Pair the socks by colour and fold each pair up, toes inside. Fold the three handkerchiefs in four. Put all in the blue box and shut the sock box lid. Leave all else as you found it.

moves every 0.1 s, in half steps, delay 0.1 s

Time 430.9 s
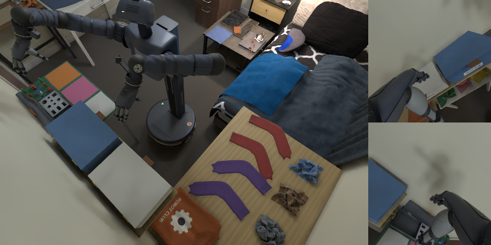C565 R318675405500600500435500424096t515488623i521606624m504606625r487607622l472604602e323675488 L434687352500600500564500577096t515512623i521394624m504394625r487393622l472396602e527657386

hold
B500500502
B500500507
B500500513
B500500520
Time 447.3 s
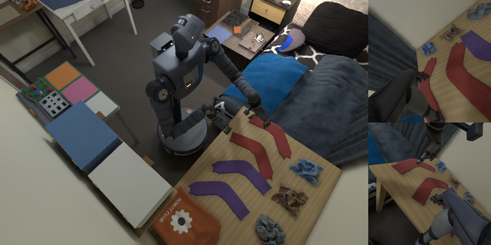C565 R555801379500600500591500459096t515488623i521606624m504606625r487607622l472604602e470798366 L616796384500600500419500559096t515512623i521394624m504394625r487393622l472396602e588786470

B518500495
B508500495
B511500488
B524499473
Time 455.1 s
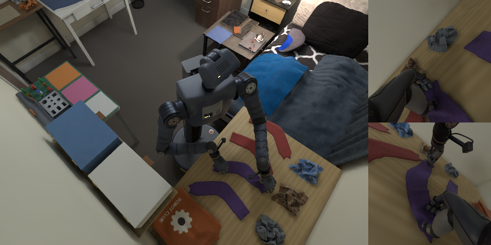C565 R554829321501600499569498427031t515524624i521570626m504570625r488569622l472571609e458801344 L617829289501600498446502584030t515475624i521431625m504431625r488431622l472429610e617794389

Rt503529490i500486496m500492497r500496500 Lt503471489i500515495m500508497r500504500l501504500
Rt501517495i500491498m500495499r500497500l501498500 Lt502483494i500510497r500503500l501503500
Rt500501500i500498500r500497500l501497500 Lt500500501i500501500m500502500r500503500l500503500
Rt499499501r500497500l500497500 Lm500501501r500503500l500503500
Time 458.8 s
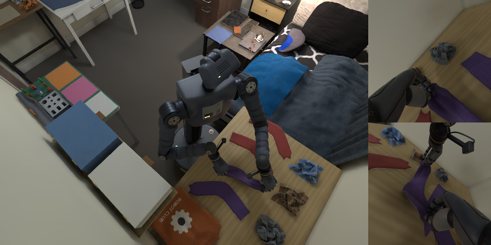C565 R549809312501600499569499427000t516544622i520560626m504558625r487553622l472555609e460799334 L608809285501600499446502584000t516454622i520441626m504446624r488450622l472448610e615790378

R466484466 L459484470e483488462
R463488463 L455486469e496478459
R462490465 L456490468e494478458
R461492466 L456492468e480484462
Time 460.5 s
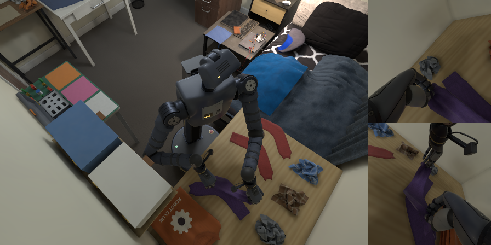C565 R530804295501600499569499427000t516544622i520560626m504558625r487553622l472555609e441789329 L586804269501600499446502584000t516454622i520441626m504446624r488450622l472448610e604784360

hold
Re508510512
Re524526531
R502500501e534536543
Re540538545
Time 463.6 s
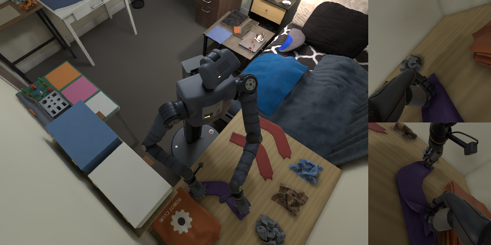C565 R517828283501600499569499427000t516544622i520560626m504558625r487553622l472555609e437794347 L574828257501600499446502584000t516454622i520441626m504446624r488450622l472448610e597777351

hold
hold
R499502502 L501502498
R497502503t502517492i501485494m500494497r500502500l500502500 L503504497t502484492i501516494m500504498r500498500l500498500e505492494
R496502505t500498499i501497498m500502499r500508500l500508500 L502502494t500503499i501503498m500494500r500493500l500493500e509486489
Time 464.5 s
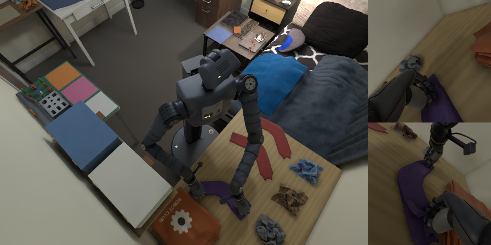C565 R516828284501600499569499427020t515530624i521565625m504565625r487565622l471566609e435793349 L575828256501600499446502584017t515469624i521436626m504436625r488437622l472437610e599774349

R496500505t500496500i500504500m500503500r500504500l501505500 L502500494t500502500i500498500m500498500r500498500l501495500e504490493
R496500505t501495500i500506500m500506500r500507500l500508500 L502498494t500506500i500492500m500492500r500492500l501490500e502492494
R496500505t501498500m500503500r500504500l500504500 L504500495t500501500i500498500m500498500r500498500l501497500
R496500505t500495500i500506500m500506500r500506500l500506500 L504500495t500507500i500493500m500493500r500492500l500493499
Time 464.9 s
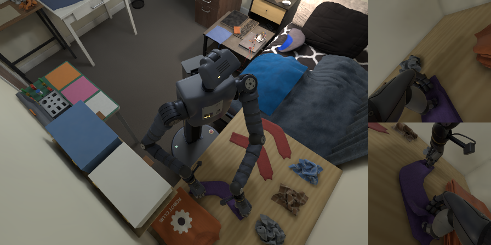C565 R515828285501600499569499427032t515523624i521570625m504570625r487571622l472573610e434793350 L575828255501600499446502584029t515475625i521431626m504431625r488431622l472429610e600772347

R496500505i500503500m500503500r500503500l500503500 L504500495t500502500i500498500m500498500r500498500l500498499e502490494
R496500505t500494500i500505500m500506500r500505500l500505500 L504500495t500507500i500493500m500493500r500493500l500493500e505486491
R496498505t500496500m500503500 L504500495t500503500i500498500m500498500r500498500l500498500e504488493
R496498505t500495500i500505500m500505500r500505500l500505500 L504498495t500507500i500493500m500493500r500494500l500494500e502492494
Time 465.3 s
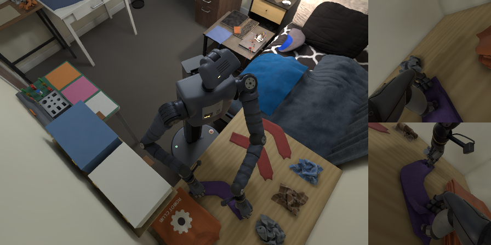C565 R514828286501600499569499427045t515517624i521577625m504577625r487577622l472580610e433792351 L576828253501600499446502584043t515482625i521424626m504424625r488423622l472421609e600770346

R496500505t500496500r500504500 L504500495
Lr500496500l500496500
R499498502 L498496499m500499500
R500486500 L498484499
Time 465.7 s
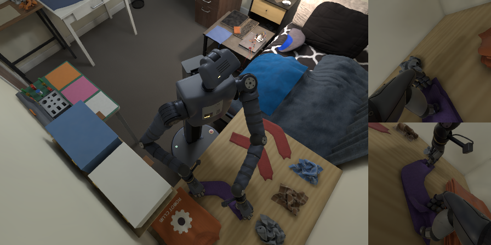C565 R514828286501600499569499427053t515513624i521581625m504581625r487582622l472584610e432792351 L577828253501600499446502584053t515487625i521419626m504419625r487419622l472417609e600769346

R500474500t500497500i500504500m500504500r500503500l501503500 L500472500t501504500i500497500m500497500r500497500l500497500
R500468500t500488500i500512500m500512500r500512500l501510498 L502460501t500512500i500489500m500489500r500488500l501492499
R500468500500502500500t500488500i500512500m500513500r500512500l500510497 L502454501500498500500t500513500i500488500m500488500r500488500l501491498
R502468501500506500500l500507498 L505452507
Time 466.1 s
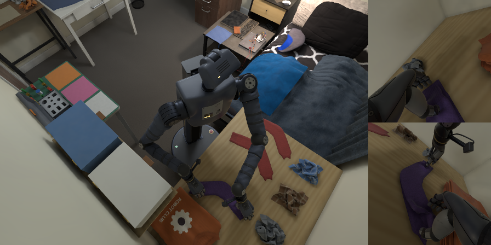C565 R513823286501600499569498427063t515508624i521586625m504586625r487587622l473589609e432791350 L576823253501600499446502584063t515492625i521414626m504414626r487414622l472412609e602768345

R502470501500508500500 L511452512502496501500l499496499
R505474504502508501500 L519452521502496501500
R506478502502508501500 L525454529502496501500
R507482504502508501500 L528460535e545492515
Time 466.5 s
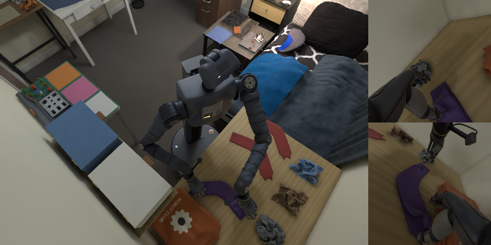C565 R514816287501600499564499423079t515500624i521594625m504595625r487594622l472595607e435793348 L579811256501600499443501582080t515501625i521406626m504406625r487406622l472405607e610766347

R508488507502508501500 L530466536503498500500
R506494505500506500500 L528472532503496500500
R506496502500504500500 L522480527
L511490515
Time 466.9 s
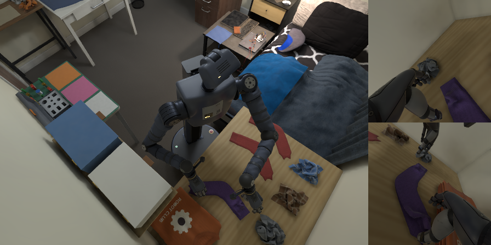C565 R515814288500600500560500420079t515500624i521594625m504595625r487594622l472595607e437794347 L585804263500600500441500581080t515501625i521406626m504406625r487406622l472406607e616765350

R500500500500502500500 L505498504
hold
R500500500
hold
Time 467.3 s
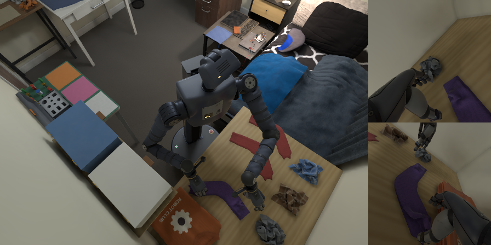C565 R516814288500600500559500419079t515500624i521594625m504595625r487594622l472595607e438794347 L587803265500600500441500581080t515501625i521406626m504406625r487406622l472406607e618765351

hold
hold
L498500499
hold
hold
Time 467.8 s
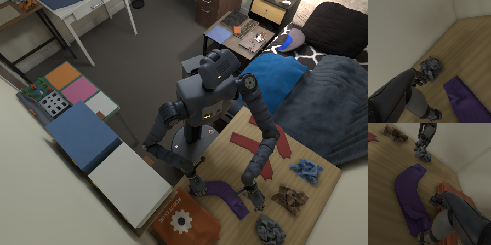C565 R516814288500600500559500419079t515500624i521594625m504595625r487594622l472595607e438794347 L586803264500600500441500581080t515501625i521406626m504406625r487406622l472406607e618765351

hold
R500500500500498500500e505502504
R499502502499494502500e503504508
R497506503496486502500e500502513
R497508503492478503500e496502517
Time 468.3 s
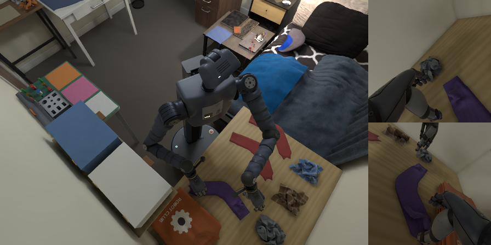C565 R515814288499600499562500421079t515500624i521594625m504595625r487594622l472595607e438795348 L586803264500600500441500581080t515501625i521406626m504406625r487406622l472406607e618765351

R496510502488470505500e496502523
R494510500482464506500e495502530
R492512501479462506500e493502536
R490512499476460506500e491500538
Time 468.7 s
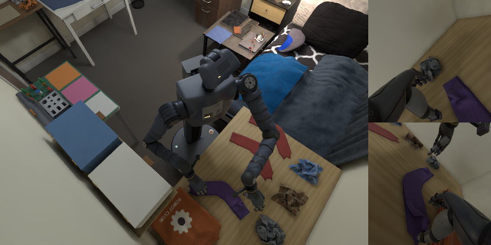C565 R514816288497599488579495439079t515500624i521594625m504595625r487594622l472596607e437795353 L586803264500600500441500581080t515501625i521406626m504406625r487406622l472406607e618765351

R487510497472462508500e491500538
R484510494472466508500e493500536
R485508493474470506500e495498533
R487504494476474506500e496496529
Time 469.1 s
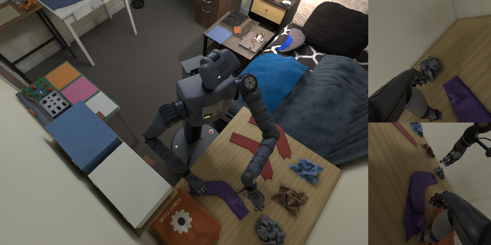C565 R511819286498595468593490464079t515500624i521594625m504595625r487594622l472596607e435795361 L586803264500600500441500581080t515501625i521406626m504406625r487406622l472406607e618765351

R488502495481482507500e496498523
R491502495486488504500e498498514
R495502496493494502500
hold
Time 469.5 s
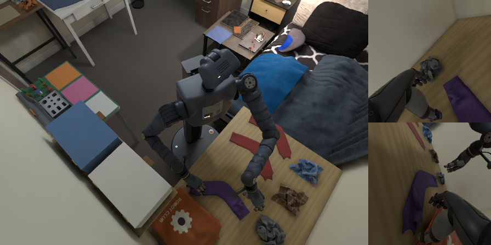C565 R509819284500589455597489478079t515500624i521594625m504595625r487594622l472596607e435795366 L586803264500600500441500581080t515501625i521406626m504406625r487406622l472406607e618765351

hold
hold
R500502500t500505500i500494500m500492500r500495500l500496502 L505498512
R499506502m500490500l500492502 L510496525
R500510503t500505500i500494500m500495500r500495500l500492502 L514494536500498500500
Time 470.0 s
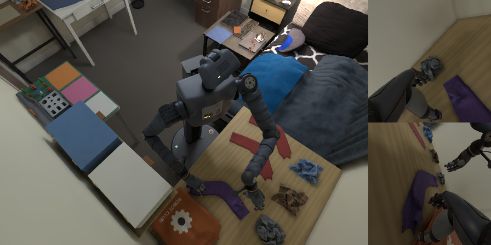C565 R509820284499589455597490478073t515502624i521590625m504590625r487592622l472593608e434795366 L587803266500600500441500581080t515501625i521406626m504406625r487406622l472406607e619765352

R499514502t500505500i500495500m500496500r500495500 L519492543
R497516500t500502500i500499500m501500500r500495500 L521492547500498500500
R499516502t501509500i500495500m500497500r500497500 L522494551
R500516500t500503500i500499500m500499500 L522492554502496501500
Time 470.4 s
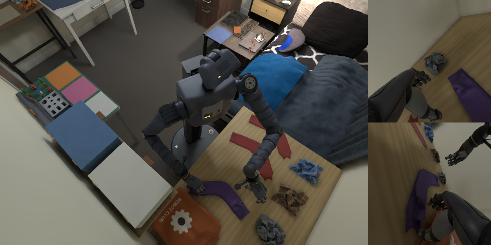C565 R509823284499589455597490478063t515507624i521585625m504586625r487585622l472587609e434794367 L591801276500600500440500580080t515501625i521406626m504406625r487406622l472406607e625767358

R498516499t500508500i500495500m500497500 L523490556e537498537
R497516500t500498500i500501500m501500500 L523492556
R499516502m500501500 L522494554500498500500
R500514500m500501500 L522492548
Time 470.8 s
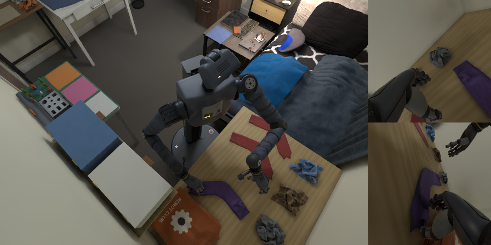C565 R508827284499589455597490478058t515511624i521583625m504584625r487585622l472587609e434794369 L597799289500600499438500578080t515501625i521406626m504406625r487406622l472406607e635767369

R498512499 L519494543501498498500
R497510500 L514496536
R497510500 L511496528
L507496516502498501500
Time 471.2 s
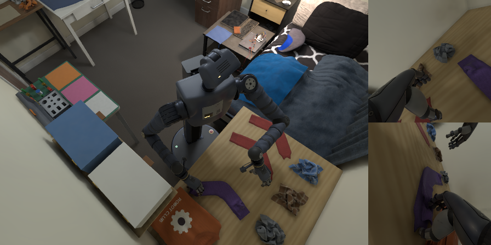C565 R508829284499589455597490478060t515510624i521584625m504584625r487585622l472587609e434794369 L600798297500600500437501578080t515501625i521406626m504406625r487406622l472406607e638768374

hold
hold
hold
hold
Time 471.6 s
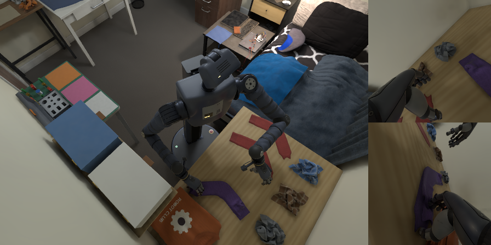C565 R508829284499589455597490478060t514510624i521584625m504584625r487585622l472587609e434794369 L601798298500600500437500577080t515501625i521406626m504406625r487406622l472406607e639767376

hold
R498506499504502493500
R498506499503502487500t501501500r500496500l500497500
R497508497502502489500t502507500i500496500m500498500r500494500l500494500
R497508497502500491500t503515499i500492500m500496500
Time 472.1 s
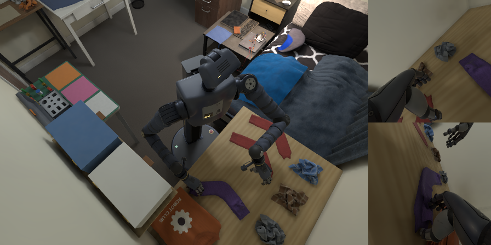C565 R508829284503590456596486477060t513509624i521584625m504584625r487584622l472586609e433794369 L601798298500600500437500577080t515501625i521406626m504406625r487406622l472406607e639767375

R500510497501500493500t503526497i499488499m500493499r500497500 L500502497
R501508498500500494500t504528495i499487498m500492498r500496500l500497500
R500506500500500494500t504522495i500487498m500490499r500493500l500494500
R500502500498500493500t501487503i501503501m500498501r500497500l500497500
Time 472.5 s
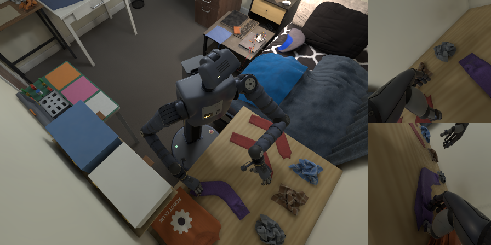C565 R508830284506590457595482476022t515536620i520570624m504576624r487577622l472579609e432793370 L601798298500600500437500577080t515501625i521406626m504406625r487406622l472406607e639768375

Rm500500502e498498506
R499500502498498496500t499485504i500506502m500499501r500498500l500498500
R497504500500498494500t500489502i500500501
Rt501495502i500496500m500496500r500496500l500496500
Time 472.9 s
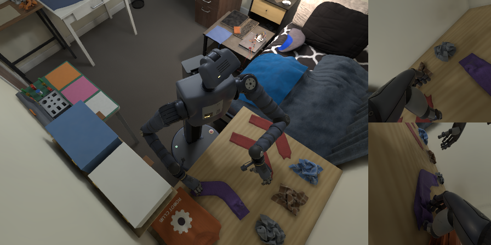C565 R508829284511589455595477477031t514528623i521574626m504573625r487574622l472575609e430792371 L601798298500600500437500577080t515501625i521406626m504406625r487406622l472406607e639767375

R496508499500500497500t502502500i500496499m500498499r500494500l500494500
R497508500498500496500t502514497i499491498m500496499
R498508499t504524492i499486496m500493498r500496500l500496500
R501506498501500498500t504527490i499485496m500492498
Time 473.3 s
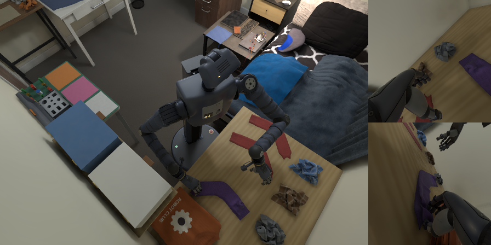C565 R508830284513588455594474477016t515536622i521566624m504569625r487567622l472569609e429791371 L600798298500600500437500577080t515501625i521406626m504406625r487406622l472406607e639768375

Rt502514494i500491497m500494498r500497500l500497500
Rt500502500i500496500m500497500r500496500l500496500
R500500500t500494503i500499501m500500501r500496500l500496500
R500502500t499491504i500501501m500502502r500497500l501497500
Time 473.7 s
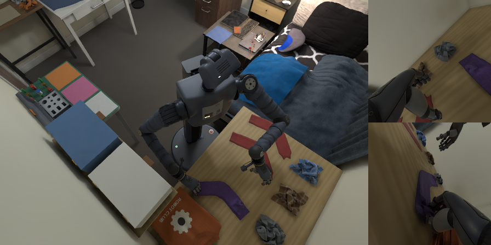C565 R508830284513588455594474477001t516546619i520562624m504562623r487563622l472565609e429791371 L601798298500600500437500577080t515501625i521406626m504406625r487406622l472406607e639768375

Rt500494503i501500500m500500501r500497500l501497500
Rt500498501i500499500
R500504500t500502500i500497500m500498500r500498500l500498500
Rt501508497i500494499m500496499
Rt502516494i500490497m500494498r500499500l500499500
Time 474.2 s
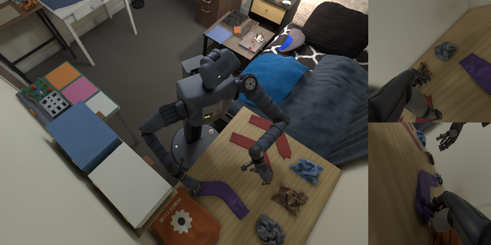C565 R508830284513588455594474477002t516543621i521560624m504561624r487559622l473561609e429791371 L601798298500600500437500577080t515501625i521406626m504406625r487406622l472406607e639767375

Rt503518492i500488496m500494498r500498500l500498500
Rt503519491i499486495m500494498
Rt503521489i499484494m500493497r500498500l500498500
Rr500498500
Rl500498500
Rt503521489i500483494m501493498
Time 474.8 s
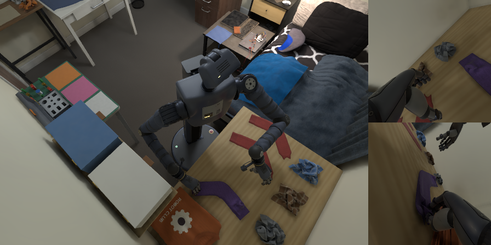C565 R508830284514588455594474477000t516546621i520560625m504558624r487556622l472558609e429791371 L601798298500600500437500577080t515501625i521406626m504406625r487406622l472406607e639768375

Rr500499500
Rt503522488
Ri499482493m500493497r500499500l500499500
hold
R500502500r500499500
R504492501503500505500m501493497
R508480499505500510500
R515470497505500512500t502520490i498484494m501494497
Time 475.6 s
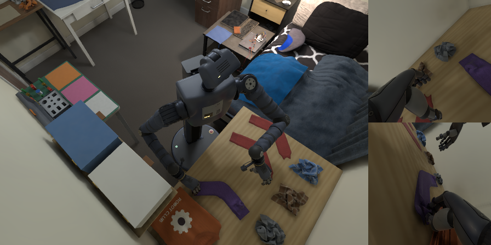C565 R508829284512589456594475477000t517546621i522560625m504557624r487554622l472556609e430791371 L600798298500600500437500577080t515501625i521406626m504406625r487406622l472406607e639768375

R518466497504500514500t501512495i498488497m500496499e528520477
R520466499505500515500t500506498i498492498m500498500e532520469
R521468497508500515500t500507497i498491497m500498499r500499500l500499500e531518461
R522468495507500514500t500509497i499491497m500497499e532516454
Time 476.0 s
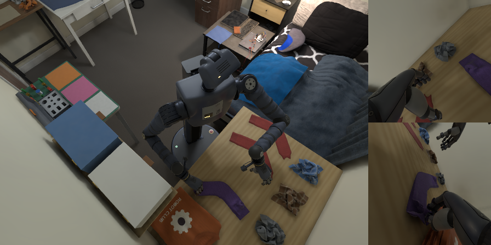C565 R512822284502592460596488476000t516545622i521559626m504556625r487554622l472556609e437796363 L601798298500600500437500577080t515501625i521406626m504406625r487406622l472406607e639768375

R527472497507500514500l500499500e535514451
R530474496510500513500e540512447
R531474495511500512500r500499500
R532478496509502511500l500499500
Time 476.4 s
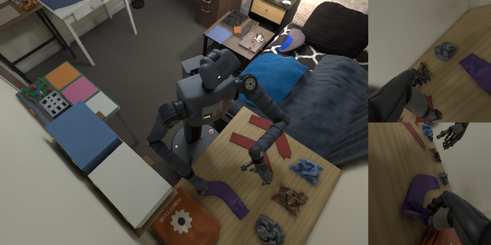C565 R518816283492594466597499476000t516545622i521559626m504556625r487553622l472555609e446799352 L601798298500600500437500577080t515501625i521406626m504406625r487406622l472406607e639767375

R534480495509502511500
R534482495509500511500i499490497
R535484496511500509500
R535488496509502508500
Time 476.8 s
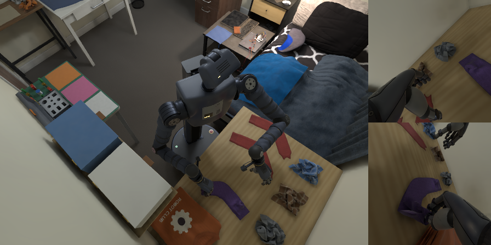C565 R524812282485595472597508475000t516545622i521559626m504556625r487552622l472554609e453800344 L601798298500600500437500577080t515501625i521406626m504406625r487406622l472406607e639768375

R530490496506502508500
R518494497t501510496
hold
hold
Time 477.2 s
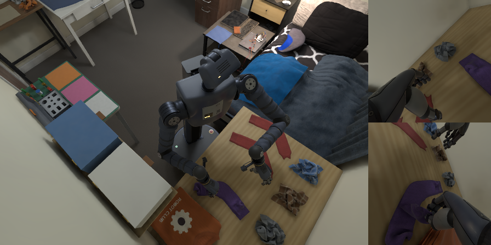C565 R530810282480595477596514475000t516544623i521559626m504556625r487552622l472554609e462800337 L601798298500600500437500577080t515501625i521406626m504406625r487406622l472406607e639768375

hold
hold
hold
R511500499503500503500
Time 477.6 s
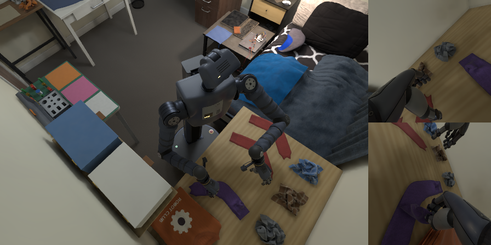C565 R530810282480595476596514475000t516544623i521559626m504556625r487552622l472554609e462800337 L601798298500600500437500577080t515501625i521406626m504406625r487406622l472406607e639768375

R524502497506502505500
R532504496508504507500
R537504497508504507500
R539506494509502508500
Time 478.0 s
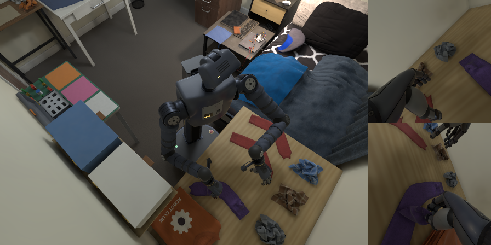C565 R536811281475595482594520473000t516544623i521559626m504556625r487552622l472554609e469799333 L601798298500600500437500577080t515501625i521406626m504406625r487406622l472406607e639768375

R539510494511502509500e541488467
R539512494509504511500e531482461
R539516494509506511500e525478458
R536518494509506508500e520478462
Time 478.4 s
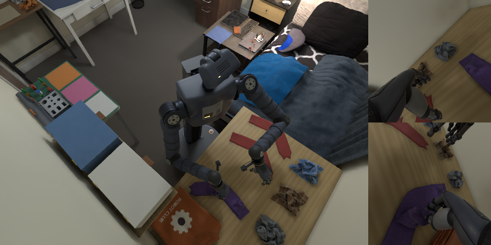C565 R543813280468594489592528473000t516544623i521559626m504556625r487552622l472554609e476797327 L601798298500600500437500577080t515501625i521406626m504406625r487406622l472406607e639768375

R534520495509504505500t501512495i499489496e516480466
R531524495507504504500t501515493i499488495m500496498e513484472
R528526495506504502500t501510496i499490497m500497499e517488483
R525528495506504502500e515490486
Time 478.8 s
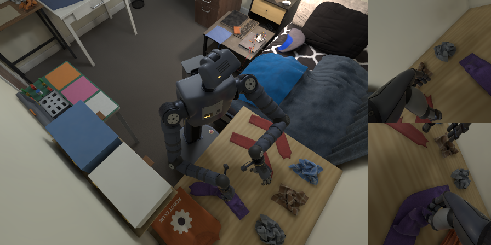C565 R551819279463593497589535471000t516545622i521559626m504555625r487552622l472554609e481792318 L601798298500600500437500577080t515501625i521406626m504406625r487406622l472406607e639768375

R522528495506504502500e510486482
R517526496504504501500r500499500e506488484
R511522496504504501500t501511496l500499500e503492490
R506514500e502496494
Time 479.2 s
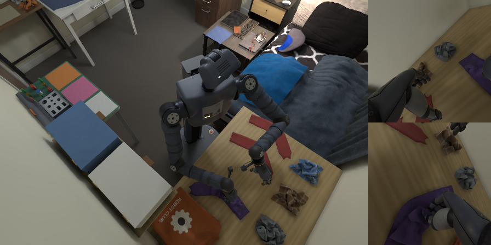C565 R555824278461592501588537470000t516544623i521559626m504555625r487552622l472554609e482790316 L601798298500600500437500577080t515501625i521406626m504406625r487406622l472406607e639768375

hold
hold
R500498500
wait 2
R503500500498500499500t500508497i500492497m500499499r500502500l500502500
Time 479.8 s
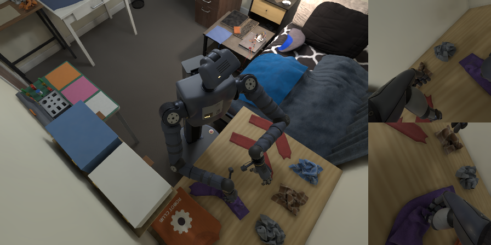C565 R555825278461592502588538470000t516544623i521559626m504555625r487551622l472553609e483789315 L601798298500600500437500577080t515501625i521406626m504406625r487406622l472406607e639768375

R504498498t500495500i500501499m500507500r500508500l499510501
R504498498500500497500t499480501i500512499m500512500r500520501l500515501
R504498498500500497500t499476502i500515500m500517501r500516500l500518500
R504500498500500497500t499481501i500513500r501509499l501511499
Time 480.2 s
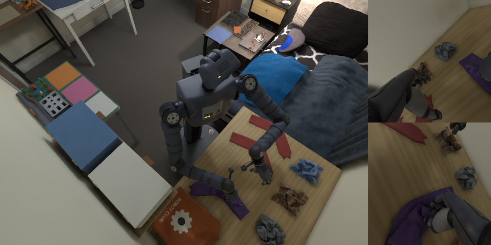C565 R556825278463593502588536470025t515528624i521569625m504567625r487568622l472569610e483789315 L601798298500600500437500577080t515501625i521406626m504406625r487406622l472406607e639768375

R504498498498500496500t500491500r500507499l501508499
R503498500
R503498500500500497500l500503500
R504498498498500496500
